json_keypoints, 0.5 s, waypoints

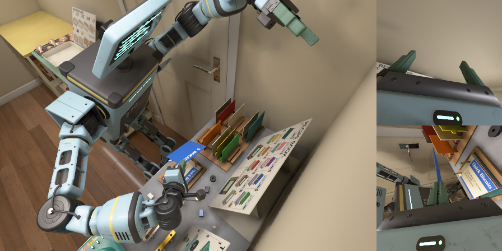R 474 -210 175, -29 87 -39, 30 -31 -90, 1. L 734 3 587, 77 -54 -34, -32 -78 54, 110. Base. Camera 711 -472 811, -36 53 -77, 89 44 -12
{"right": {"points": [509.3, -314.8, 222.0, 471.2, -206.9, 184.3, 477.6, -213.5, 165.0]}, "left": {"points": [641.7, 68.3, 627.6, 713.3, -47.7, 622.0, 754.6, 54.0, 552.3]}, "base": [0.0, 0.0, 0.000]}

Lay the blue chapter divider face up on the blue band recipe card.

{"right": {"points": [504.9, -355.8, 135.9, 462.0, -244.9, 116.4, 461.3, -250.5, 96.9]}, "left": {"points": [641.9, 67.8, 626.6, 713.5, -48.2, 621.0, 754.7, 53.5, 551.3]}, "base": [-0.4, 0.3, 0.000]}
